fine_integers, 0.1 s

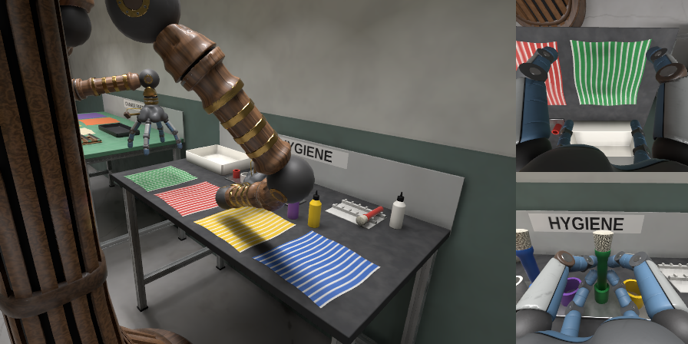R 699 -51 87, 100 2 1, 2 -72 -70, 26, tips 0 -23 178, 24 2 177, 2 22 178, -21 -3 178. L 420 451 169, 0 0 -100, -71 71 0, 195, tips 0 110 179, 110 0 179, 0 -110 179, -110 0 179. Base. Camera -211 -835 529, 67 67 -33, 71 -70 2
69881,-5068,8729,-17590,6908,-17603,2568,0,-2299,17780,2380,186,17706,240,2230,17827,-2109,-261,17801,42032,45115,16862,11978,-29030,4,19540,0,10971,17885,10983,-1,17879,-1,-10982,17880,-10981,0,17880,0,0,0

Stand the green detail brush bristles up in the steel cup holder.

69872,-5059,8751,-17597,6915,-17589,1042,50,-1698,17429,1729,-363,17356,-112,1380,17377,-1310,88,17401,42036,45097,16868,11979,-29033,-9,19540,0,10971,17885,10982,-1,17879,-2,-10982,17880,-10984,0,17879,-11,-7,0
